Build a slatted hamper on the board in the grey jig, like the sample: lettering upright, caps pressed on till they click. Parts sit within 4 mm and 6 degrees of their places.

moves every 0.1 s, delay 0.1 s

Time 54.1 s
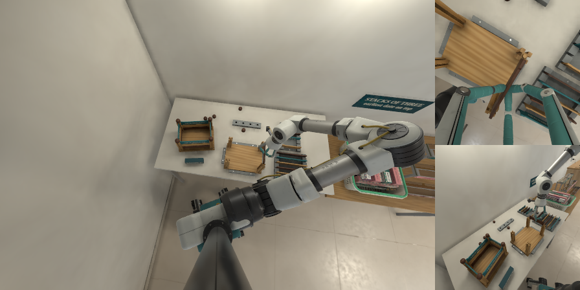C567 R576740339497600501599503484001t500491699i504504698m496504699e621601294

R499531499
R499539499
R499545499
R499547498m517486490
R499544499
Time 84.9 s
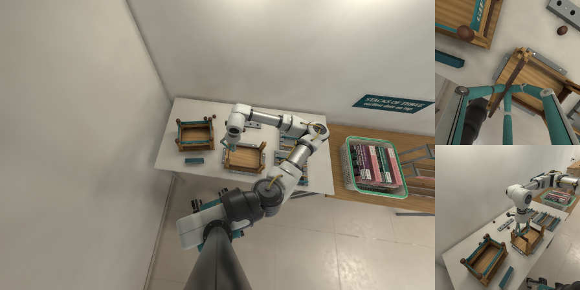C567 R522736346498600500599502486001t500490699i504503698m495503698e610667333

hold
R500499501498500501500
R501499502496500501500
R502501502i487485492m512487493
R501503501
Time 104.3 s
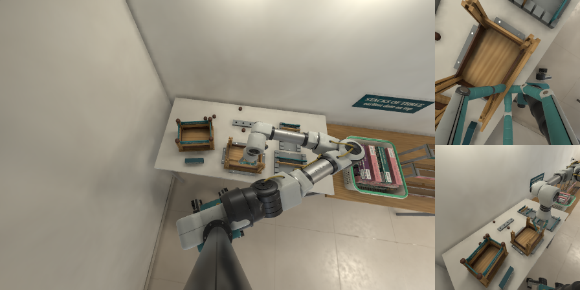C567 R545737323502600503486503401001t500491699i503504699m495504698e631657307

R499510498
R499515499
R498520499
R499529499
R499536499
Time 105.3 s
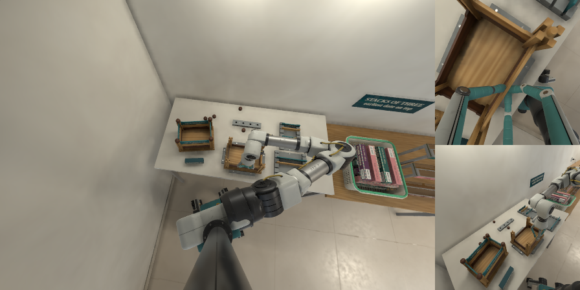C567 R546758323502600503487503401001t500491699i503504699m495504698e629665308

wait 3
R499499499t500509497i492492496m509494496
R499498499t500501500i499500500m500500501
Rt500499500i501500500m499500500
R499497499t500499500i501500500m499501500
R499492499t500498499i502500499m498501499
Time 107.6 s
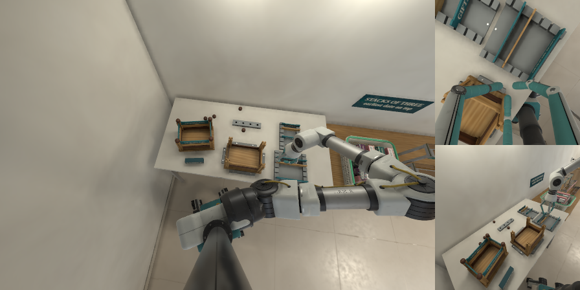C567 R604739328500600501485501401022t500483700i515509700m485509700e632613261

R560548504
R545561503
R528564502
R514558500
R505545499
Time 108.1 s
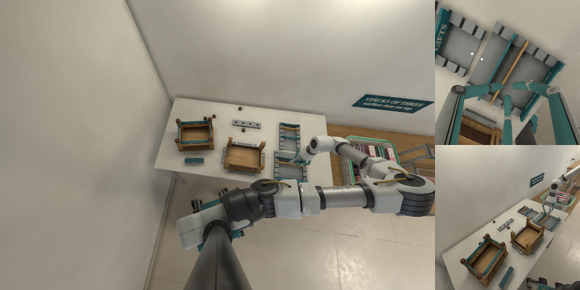C567 R628761329499600500485500401022t500483700i515509700m485509700e636625268

R500532499
R498518500
R498508500
hold
hold
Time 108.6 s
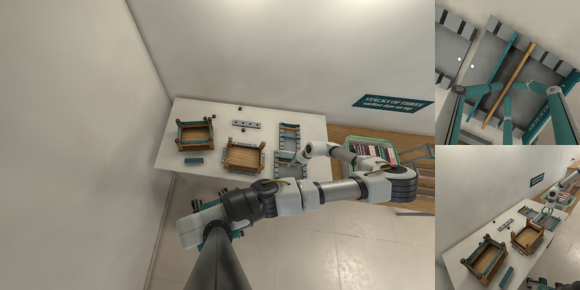C567 R629772329500600500485500401022t500483700i515509700m485509700e637629273

hold
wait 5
Re502508496
Re504514489
Re505518485
R499498500e505520484
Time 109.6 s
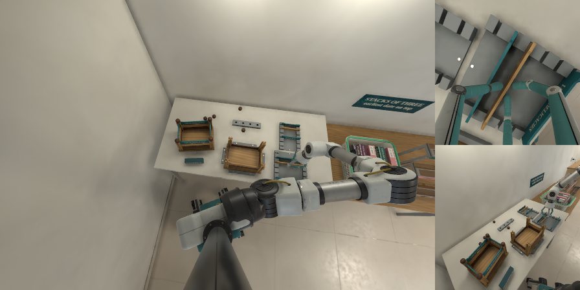C567 R629772329500600500485500401022t500483700i515509700m485509700e637631271

Re504519485
Re504521484
Re504522483
Re503523485
Re502524485
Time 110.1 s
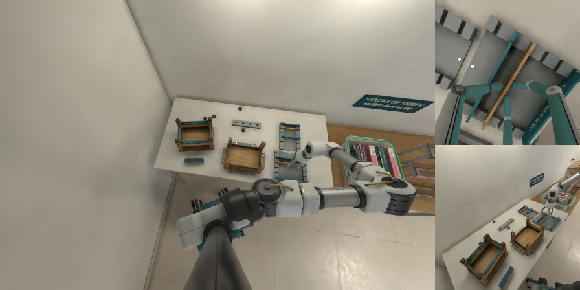C567 R629772329500600500485500401022t500483700i515509700m485509700e639638264

Re502524483
Re501527485
Re501525484
Re500527487
hold
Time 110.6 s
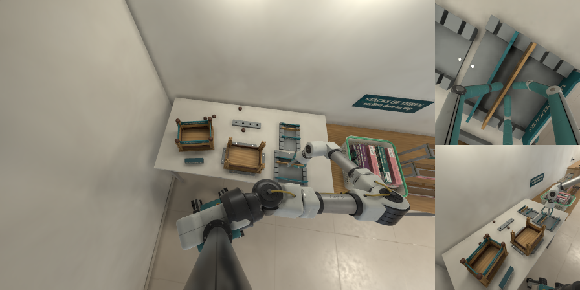C567 R629772329500600500485500401022t500483700i515509700m485509700e640648257

hold
hold
hold
R498500500t500503500i498499500m502498500
R497502500t500505500i496497500m504497500
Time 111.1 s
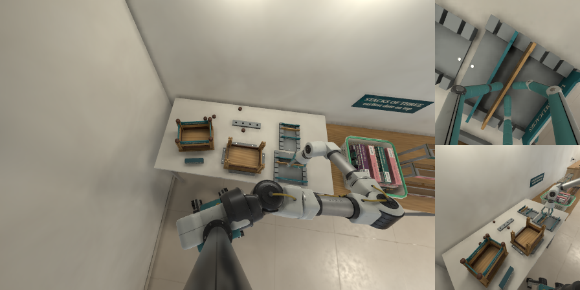C567 R629773330500600500485500401022t500483700i515509700m485509700e639653254

Rt500505500i496497500m504497500
Rt500505500i496497500m504497500
Rt500505500i495498500m504498500
Rt500501500i495498500m505497500
Ri500500499m505497500
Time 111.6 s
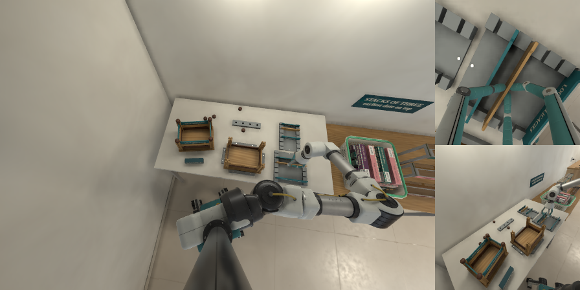C567 R629774330500600500485500401009t500490700i509506700m491506700e639653255

R499499500m505496499
Rt500503499i498498499m502498499
R499498500t500510497i489493497m509494496
R499492500t500516494i482489493m516490492
R498484500t500519492i481488491m520487489
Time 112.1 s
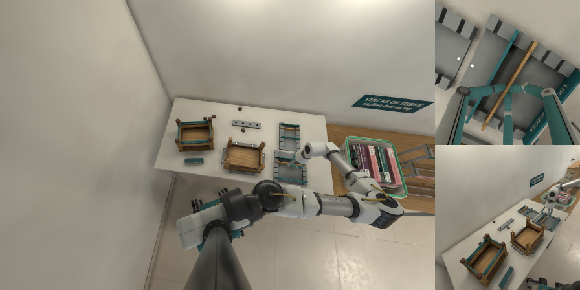C567 R629773330500600500485500401002t500490700i505504699m495504699e639653254

R497470500t500518493i483488492m519486490
R492459502e498496488
R477452508t500516494m518486491
R460450515
R445453521
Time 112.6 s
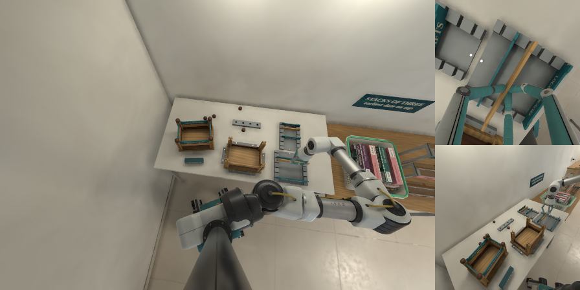C567 R625758331500600500485500401001t500491699i504504698m496504699e639649251

R436458525500500500500e504501530
R432462527e504505538
R430463527i484487492m517485491e502506547
R430464527e500506554
R429464527500500501500e497507557
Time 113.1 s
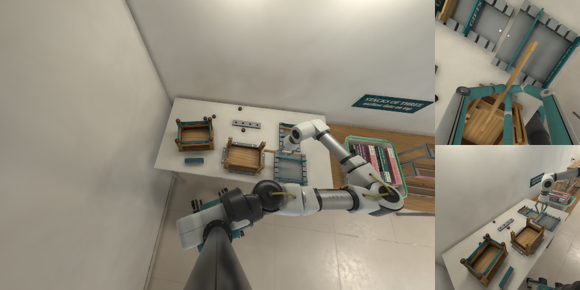C567 R599742342500600501485501401001t500491699i504504698m496504699e640650263

R430464527501500501500i482488491m519488490
R430464526
R430464526501500500500
R431465526
R436473523
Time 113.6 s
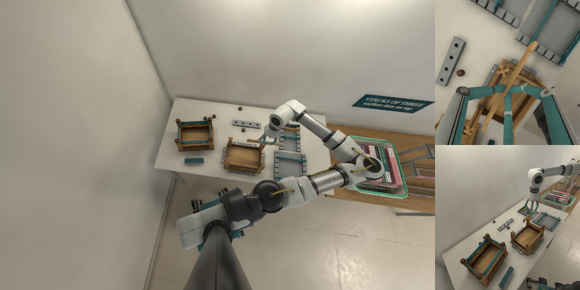C567 R570728353500600502485502401001t500491699i504504698m496504699e637652290

R445485519
R459509514
R472530509
R485539504
R493535501
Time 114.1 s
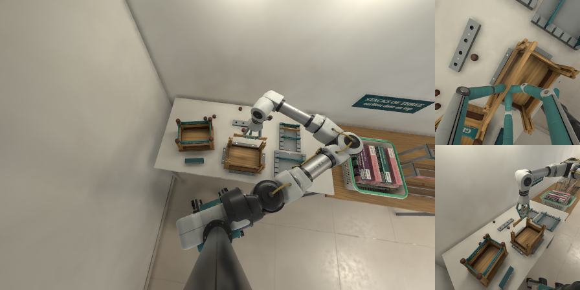C567 R551730360500600502485502401001t500491699i504504698m496504699e627653314

R498522499
hold
hold
hold
hold
hold
